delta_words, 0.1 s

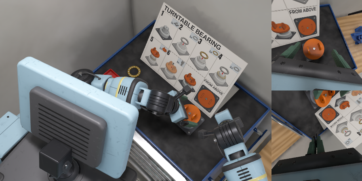R 267 1136 440, 22 82 53, -42 -41 81, 5. L 139 1217 516, 58 80 15, 26 -1 -97, 106. Base. Camera 1332, -5 89 45, 100 6 0

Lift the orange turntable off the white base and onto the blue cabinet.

R right 0 close 4 L right 4 down 23 away 6 tipaway 0
